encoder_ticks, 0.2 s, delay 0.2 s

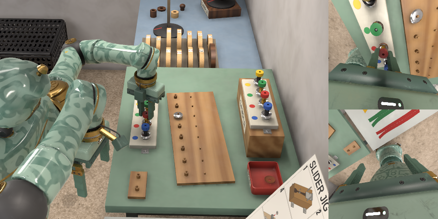R joints 148 8 -86 107 164 -106 133, 348 32 231, 0 0 -100, 0 -100 0, 110. L joints -56 66 89 132 143 -131 147, 309 474 70, 0 0 -100, 98 -18 0, 24. Torso joints 157. Base. Camera 747 -656 1014, -25 75 -61, 95 32 1
3727,2140,1068,3262,3910,843,3556,110,1412,2804,3058,3553,3672,552,3723,24,157,0,0,2048

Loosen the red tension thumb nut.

3727,2140,1069,3261,3911,843,3556,110,1423,2805,3052,3552,3677,543,3805,10,157,0,0,2048
